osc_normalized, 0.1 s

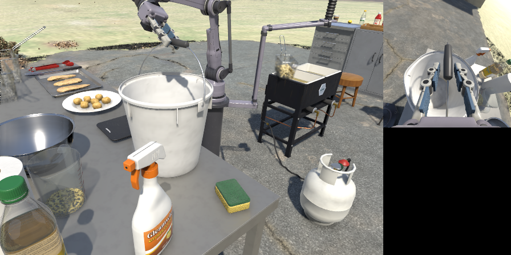R 511 -134 383, 66 56 -50, 75 -59 31, 31. Camera 1303 2 536, -87 -8 -48, -10 99 2

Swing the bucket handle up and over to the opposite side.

[-0.072, 0.059, -0.053, -0.177, -0.033, -0.059, -0.22]
